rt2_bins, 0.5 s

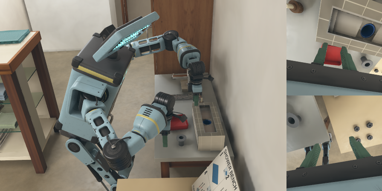R 400 -269 165, -1 0 -100, 7 -100 0, 74. L 528 85 143, 0 -1 -100, 18 -98 1, 34. Base. Camera 545 -1333 1087, -18 83 -53, 98 17 -7

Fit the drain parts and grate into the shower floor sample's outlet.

0 161 210 90 128 127 138 83 81 211 136 128 128 138 176 128 128 128
